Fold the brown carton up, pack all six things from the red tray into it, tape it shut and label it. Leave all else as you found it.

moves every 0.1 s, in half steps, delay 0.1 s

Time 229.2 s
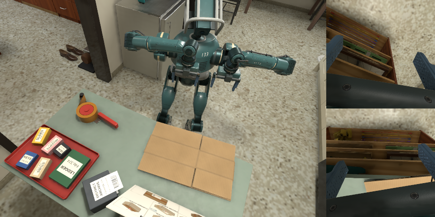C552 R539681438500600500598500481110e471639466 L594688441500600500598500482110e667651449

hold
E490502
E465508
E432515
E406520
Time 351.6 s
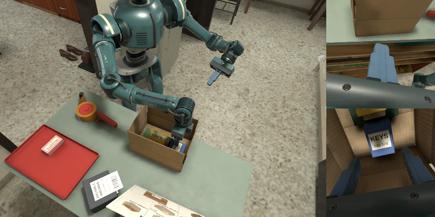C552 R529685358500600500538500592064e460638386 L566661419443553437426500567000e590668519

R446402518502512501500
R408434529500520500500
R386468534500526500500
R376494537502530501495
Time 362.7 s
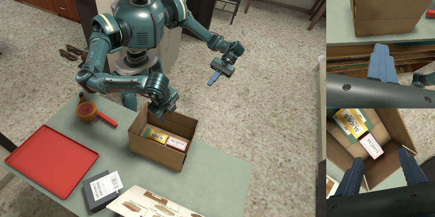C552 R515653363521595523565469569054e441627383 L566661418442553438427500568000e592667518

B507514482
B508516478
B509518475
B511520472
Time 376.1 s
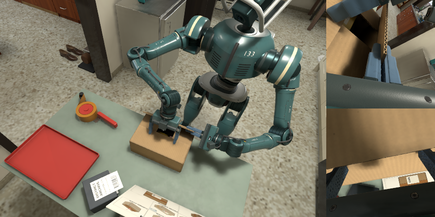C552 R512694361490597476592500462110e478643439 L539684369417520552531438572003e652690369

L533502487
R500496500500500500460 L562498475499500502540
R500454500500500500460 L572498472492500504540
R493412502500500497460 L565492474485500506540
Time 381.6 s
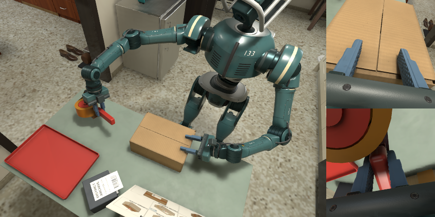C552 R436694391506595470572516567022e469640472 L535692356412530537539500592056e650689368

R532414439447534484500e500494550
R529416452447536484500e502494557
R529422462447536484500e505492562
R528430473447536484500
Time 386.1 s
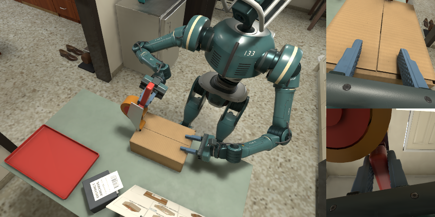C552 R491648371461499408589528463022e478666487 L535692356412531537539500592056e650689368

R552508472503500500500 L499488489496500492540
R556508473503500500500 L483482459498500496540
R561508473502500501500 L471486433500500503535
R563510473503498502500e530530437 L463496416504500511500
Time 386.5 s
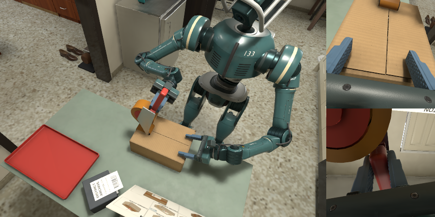C552 R503648365461499408588530462022e483675474 L533690351413534537539499592088e648687365

R569512469505498506500e532524432 L465500410507500518500
R574514466507500510500e540524425 L479508419507500520500
R581516464509500514500e548524421 L492518438507500518500
R589518460509500517500e554520420 L497536470
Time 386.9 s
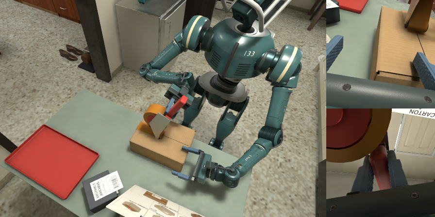C552 R519648358461499408585539464022e490681458 L528691332410520539539500592110e634683362

R593522458511500519500e560514422 L500540493
R596526457513498523500e563510425 L503538500
R595530455513498525500e565506429 L503536500496498495500
R595534452513500525500e567502433
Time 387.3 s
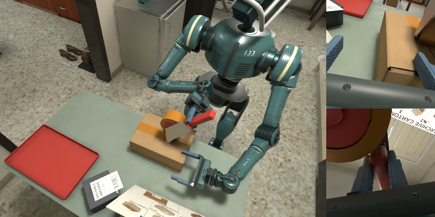C552 R540652350461498408575558467022e502684440 L527692330409514539539498592110e629682362

R594534453513500523500e569498439
R591534457513498520500e570496448 L503534500
R584534459511498519500e568496457
R580534461511500516500e568494461
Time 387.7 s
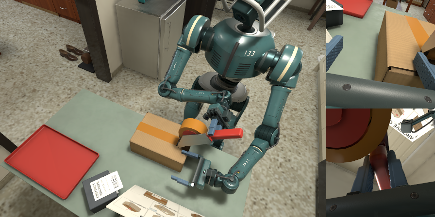C552 R561657341461499408560575474022e517683427 L527693330409513539539497592110e629682363

R571528466507500510500e563492467
R552518475505498504500e547494478
R536510480e535496487
R529504482500500497500e531496489
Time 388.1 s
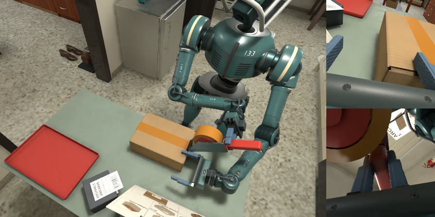C552 R575662335461500408553582478022e530681419 L527693330409513539539496592110e629682363

R523504487
R506516495
R489524501
R475518506
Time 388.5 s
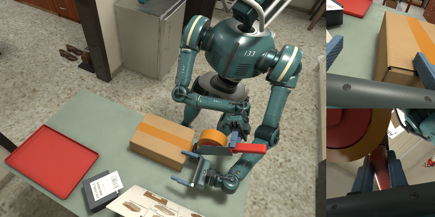C552 R578665334461500408554581477022e535681418 L527693330409513539539496592110e629682363

R472516507
R480528503502500504500
R487542500
R488546499
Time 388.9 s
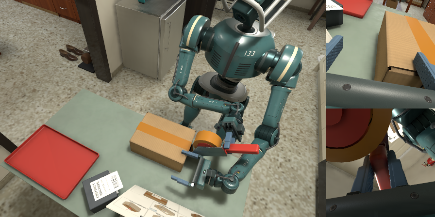C552 R575670335463500407555580477022e531683421 L527693330409513539539496592110e629682363

R488546499e497506508
R488544499e495504506
R484532501502504504500e492504507
R476506505500504497500
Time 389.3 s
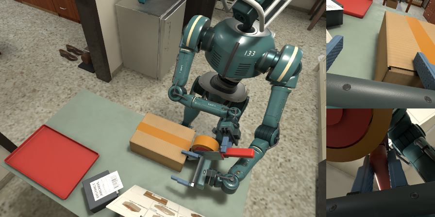C552 R575679335463499407556580477022e531685424 L527693330409513539539496592110e629682363

R468484508497502490500
R464476510495502486500
R461476511494504485500
R461478511494502485500
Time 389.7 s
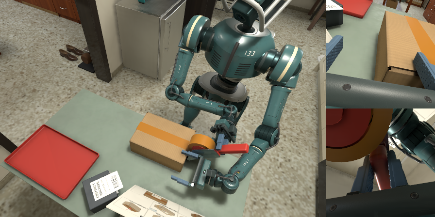C552 R570675337462500407567570473022e527687426 L527693330409513539539496592110e629682363

R466482509494502488500
R474496505
R482504501
hold
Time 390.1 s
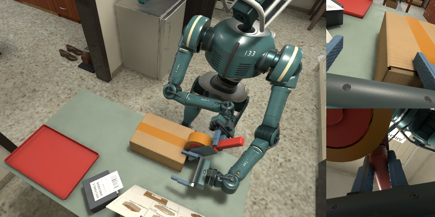C552 R566671339463499407574560470022e524688429 L527693330409513539539496592110e629682363

hold
R513502487506504509500
R538488476507504513500e542484464
R549442475e545470451
R536402482502500504500e535462451 L503530500488500493500
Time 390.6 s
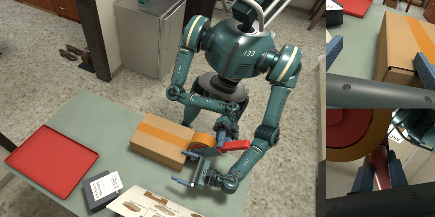C552 R572669336461500408570565470022e529686425 L527693330409513539539496592110e629682363

R498386499500500500500e508464463 L508516496484500485500
R456390514498498496500e475472481 L518498493480500477500
R418420528496498495500e440488507 L526482489481500475500
R394450537495500496500e419502531 L522468491486500479500
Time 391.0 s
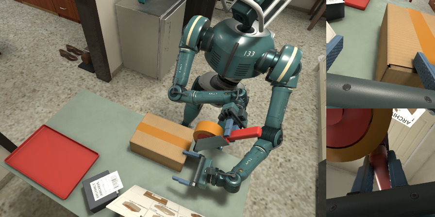C552 R568645337462501408572563471022e531679418 L530692329411526538539498592110e632681361

R380472544495502496500e408508551 L511476496490500487500
R378484545495502494500e407506565
R379488543495500494500e407502575
R379490543496500495500e411498583
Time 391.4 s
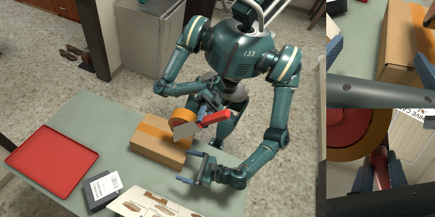C552 R541640346462500408575558469022e511680428 L532688328413534536539500592110e636677357

R376488544496502495500e415490591
R378488545496502495500e419482599 L506498502
R378488545498502496500e424474606 L543492510499500494500
R379488543498502496500e432464612 L581486519496500489500
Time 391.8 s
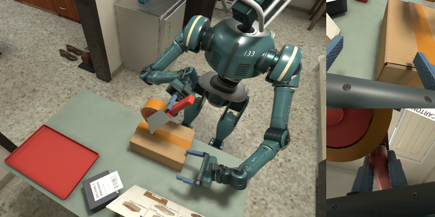C552 R514638356462500408578553468022e492678448 L533687329414535536539500592110e637678357

R380488544496500495500e442454619 L593490536493500487500
R380496544502500494500e450444621 L586498556494500485500
R380516539513496493500e457424618 L571506572495500486500e584506522
R387534532523490490500 L557510577497502488500e570506523
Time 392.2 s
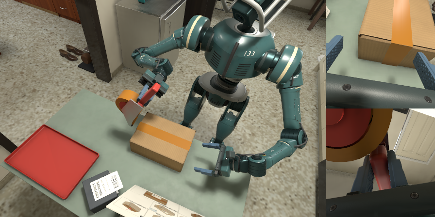C552 R487637365463503407582549469022e478668475 L552686338418546534538501592110e657678359

R406550524531484489500 L532508550499502492500
R421560518536482490500e483408558 L509502517
R426564514539484489500
R431564515539484489500
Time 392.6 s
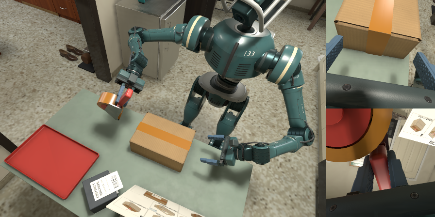C552 R466650370476529407589545491022e472648494 L558687347420550533539500592110e667679362

R435564516539482489500
R433570519543480490500
R431582525550474493500
R436592531557468498500
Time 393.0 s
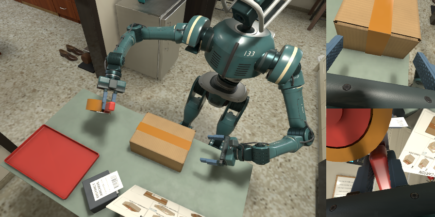C552 R450666374493559420592535517022e471643492 L558687347420550534539500592110e667679362

R451590538558464507500
R462588546557464514500
R466588557557464518500
R465592569557464521500
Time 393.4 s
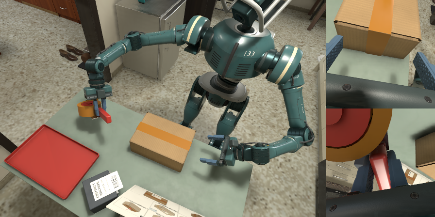C552 R440686383507587452581523554022e470646478 L558687347420550534539500592110e666679362

R461598581556464523500
R461598581551466519500
R468594568542474514500
R478582546529482512500
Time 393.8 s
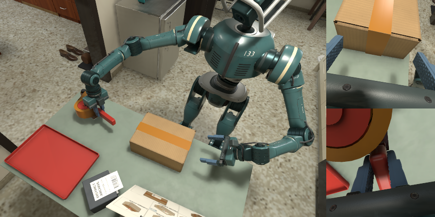C552 R431707400504599490561505579022e470648469 L558687347420550534539500592110e666679362

R489566521514492508500
R498546506505498504522
R499520502
hold
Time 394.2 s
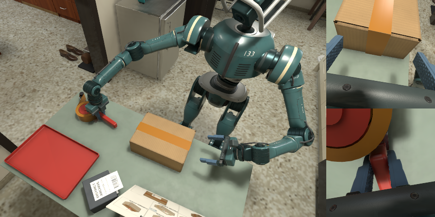C552 R429720405501600500556500583027e472652465 L558687347420550534539500592110e666679362

hold
hold
hold
hold
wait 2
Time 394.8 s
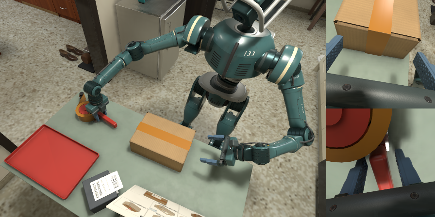C552 R429720405500600500556500583044e472652465 L558687347420550534539500592110e666679362

hold
R502498501
hold
R502500501
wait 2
R499460502e493478510 L500500500500500500460
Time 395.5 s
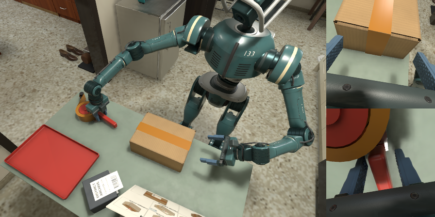C552 R430720405500600500556500583044e472652466 L558687347420550534539500592110e666679362

R500420500e489464514 L500500500500500500460
R505394494499500502500e489460511 L502500501500500500460
R513390480496502505518 L502500501500500500460
R530410447489508511500 L500500500500500500460
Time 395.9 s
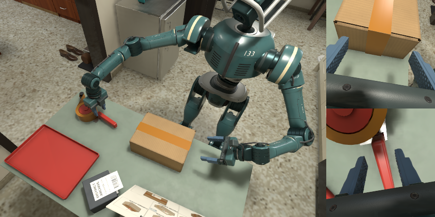C552 R430705404499600499556501583044e470646468 L558687347420550534539500592090e667679362

R548438418483512519500 L501500498500500500460
R556464397478514526500 L501500498500500500460
R558482391475516526500 L500500500500500500460
R561492391475516526500 L498500499500500500460
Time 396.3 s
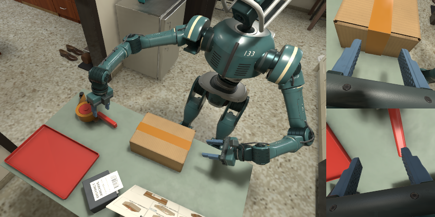C552 R439690388484598488561520577062e470643466 L558687347420550534539500592054e667679362

R562492389475516526500 L498500499500500500460
R562490389475516526500e519510432 L500500500500500500464
R561488391475516526500
R560488392475516526500
